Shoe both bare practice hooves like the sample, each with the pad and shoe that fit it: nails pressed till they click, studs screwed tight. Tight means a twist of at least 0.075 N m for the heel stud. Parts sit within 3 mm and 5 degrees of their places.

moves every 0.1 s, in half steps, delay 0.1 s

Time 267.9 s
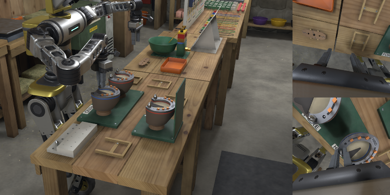C527 R454665615500600500557500418013e434621546 L491651736500600500466500406060e439612784

R500500500500612500500e498500501
R500500500500612500500
R500500500500614500500
R500500500500614500500
R500500500500612500500
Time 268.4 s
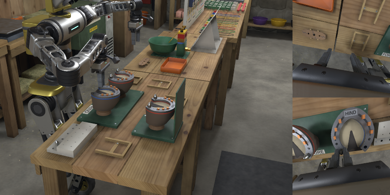C527 R454666615500600500464500407013e433622547 L491651736500600500467500406060e439611784

R500500500500612500500e501504502
R500500500500610500500
R500500500500592500500
R500500500500570500500
R500500500500540500500
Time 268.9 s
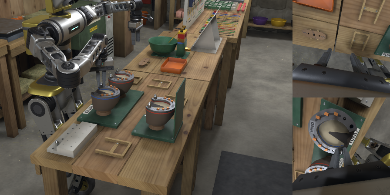C527 R454666615500600500402500481013e433624547 L491651736500600500467500406060e439612784

R500500500500514500500
hold
hold
R500500500500500500510
hold
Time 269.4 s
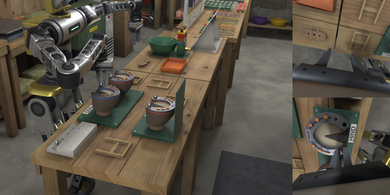C527 R454666615500600500400500499014e433625547 L491651736500600500467500406060e439612784

hold
hold
R500500500500482500500
R500500500500448500500
R500500500500420500500
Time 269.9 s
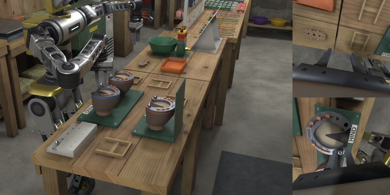C527 R454666615500600500401500488023e433624547 L491651736500600500466500406060e439612784

R502500499500402500500e501488497
R500500500500392500500
R500500500500390500500
R500500500500390500500
R500500500500388500500
